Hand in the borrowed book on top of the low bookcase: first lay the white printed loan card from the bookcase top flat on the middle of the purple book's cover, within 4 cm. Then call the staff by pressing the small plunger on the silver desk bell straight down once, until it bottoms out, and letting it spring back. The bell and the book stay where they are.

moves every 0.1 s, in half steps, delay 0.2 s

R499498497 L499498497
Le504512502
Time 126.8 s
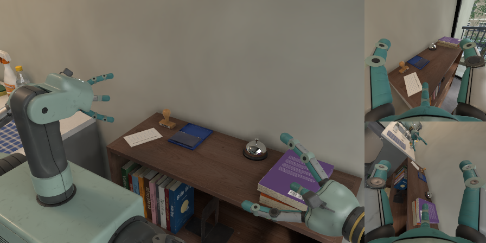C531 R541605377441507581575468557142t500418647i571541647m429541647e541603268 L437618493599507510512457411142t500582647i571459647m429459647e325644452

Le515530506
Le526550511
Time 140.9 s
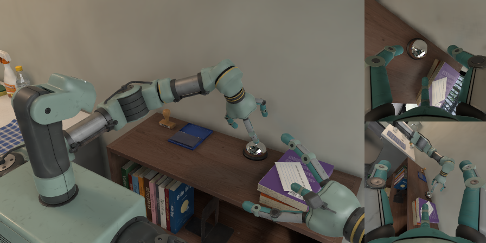C531 R542605377441507581575468557142t500418647i571541647m429541647e540603268 L551641484543586529574448544101t500558647i550471647m450471647e457610467

hold
L494496499
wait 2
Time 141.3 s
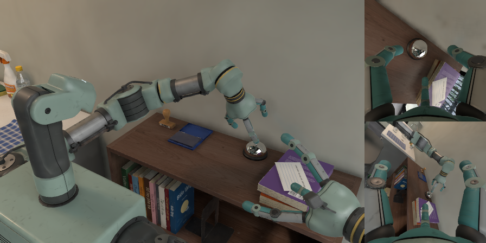C531 R542605377441507581575468557142t500418647i571541647m429541647e540603268 L551641484543586529574448544101t500558647i550471647m450471647e457610467

L494496499
hold
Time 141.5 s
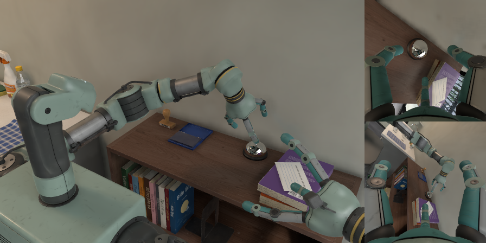C531 R542605377441507581575468557142t500418647i571541647m429541647e540603268 L551641484543586529574448544101t500558647i550471647m450471647e457610467

hold
hold
Lt500499500
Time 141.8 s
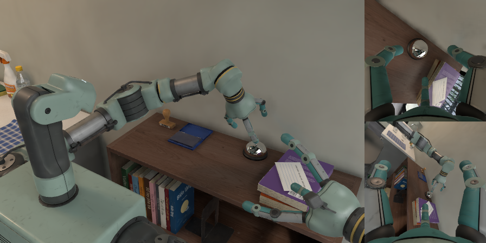C531 R542605377441507581575468557142t500418647i571541647m429541647e540603268 L550640484543586529574448544101t500558647i550471647m450471647e457610467

Lt500486504i495502503m504503503
Lt500462506i483508507m516510508
Lt500441500i470513508m525516509
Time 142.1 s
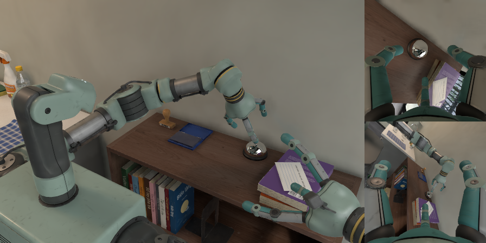C531 R542605377441507581575468557142t500418647i571541647m429541647e540603268 L550640484543586529574448544101t500558646i550471647m450471647e457610467

Lt500430484i467515505m527516506
Lt500445478i477511502m520512502
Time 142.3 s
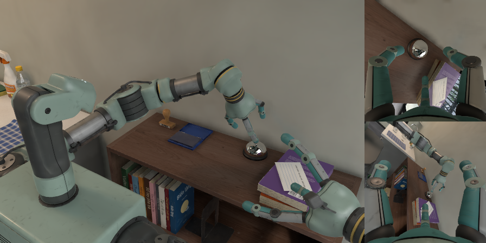C531 R542605377441507581575468557142t500418647i571541647m429541647e540603268 L550640484543586529574448544093t500550649i548472649m451472648e457610467

Lt500468482m511506500
Lt500492495i498501500m507504499
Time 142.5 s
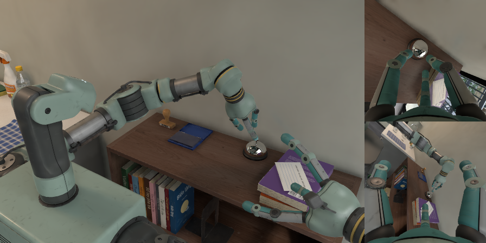C531 R542605377441507581575468557142t500418647i571541647m429541647e540603268 L550640484543586529574448544030t500499649i527481656m469483656e457610467

Lt500503502i496502497m507504496
Lt500511507i496504486m508505485
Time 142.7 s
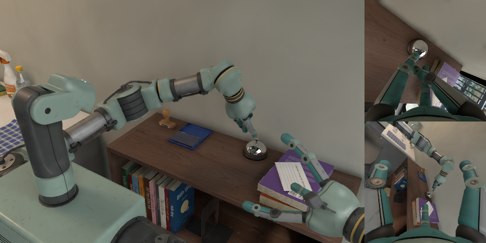C531 R542605377441507581575468557142t500418647i571541647m429541647e540603268 L550640484543586529574448544034t500471634i516486656m479488656e457610467

Lt500522511i497506467m505502467
Lt500521509i505501459m497497459
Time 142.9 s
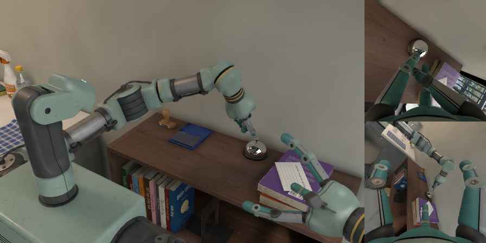C531 R542605377441507581575468557142t500418647i571541647m429541647e540603268 L550640484543586529574448544030t500471634i515487656m483491655e457610467

Lt500520508i508497468m493495469
Lt500516508
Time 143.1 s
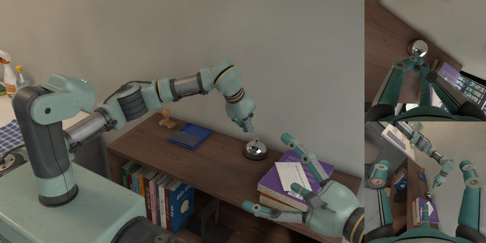C531 R542605377441507581575468557142t500418647i571541647m429541647e540603268 L550640484543586529574448544016t500477638i509491647m490495646e457610467

Lt500508503i503498497m497498497
Lt500503501i501499498m498499498
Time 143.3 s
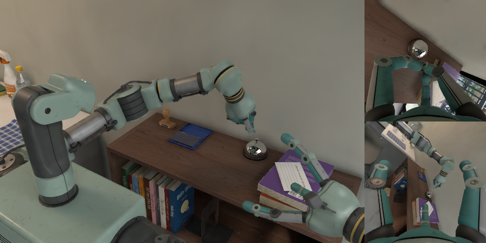C531 R542605377441507581575468557142t500418647i571541647m429541647e540603268 L550640484543586529574448544011t500492643i514492616m486492615e457610467

L498500499
L512512507m500500498
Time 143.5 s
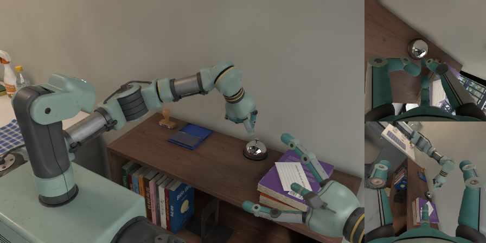C531 R542605377441507581575468557142t500418647i571541647m429541647e540603268 L550640484543586529574448544010t500498646i516491610m484491610e457610467

L528530515i500500499
L535544520
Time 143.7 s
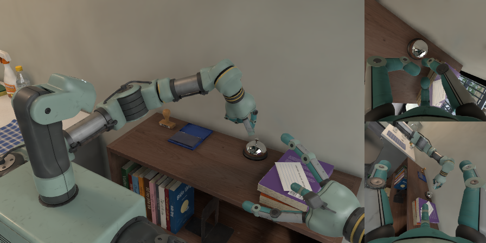C531 R542605377441507581575468557142t500418647i571541647m429541647e540603268 L550640484543586529574448544010t500500647i516490609m483490609e457610467

L533552519
L521552512
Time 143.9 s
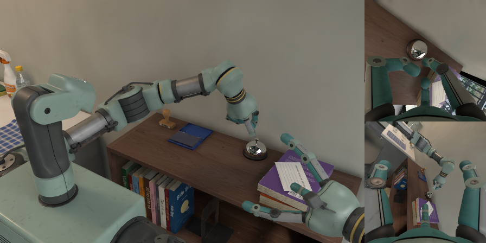C531 R542605377441507581575468557142t500418647i571541647m429541647e540603268 L551641485543586529574448543010t500500647i516490609m483490609e459611466

L508548506500498500500e512522488
L499540502e509516495
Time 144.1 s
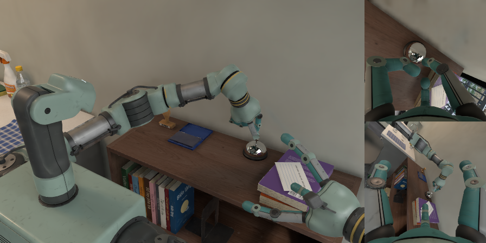C531 R542605377441507581575468557142t500418647i571541647m429541647e540603268 L555646487543586529574449544010t500500647i516490609m483490608e462613463

L496532500e501512498
L496520500e506508496
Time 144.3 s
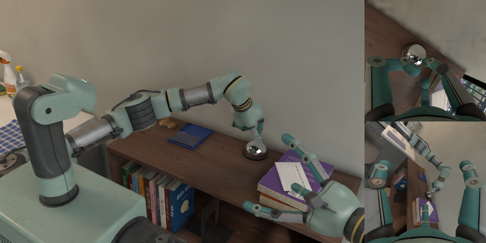C531 R542605377441507581575468557142t500418647i571541647m429541647e540603268 L557651487542586529574449544010t500500647i516490609m483490608e463615462

hold
L496506498
